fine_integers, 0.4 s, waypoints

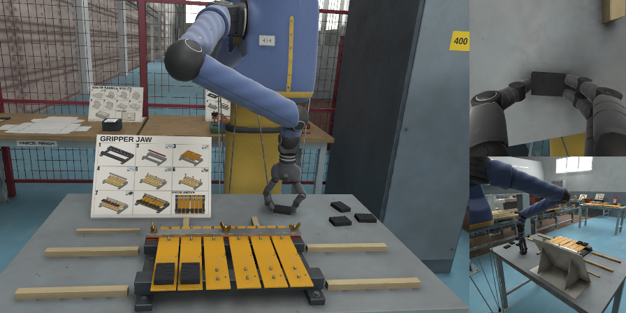R 485 -29 26, 0 0 -100, -38 -92 0, 59, tips 0 -41 176, 15 41 178, -15 41 178. Base. Camera 1698 -451 607, -94 17 -30, 17 98 5
48466,-2947,2598,-30793,6105,-22,5900,0,-4069,17590,1517,4077,17757,-1517,4086,17785,0,0,0

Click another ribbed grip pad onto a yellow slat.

50471,-4219,6341,-30486,7396,2,4421,0,-828,16608,1517,1413,17156,-1517,1519,17185,0,-2,-2
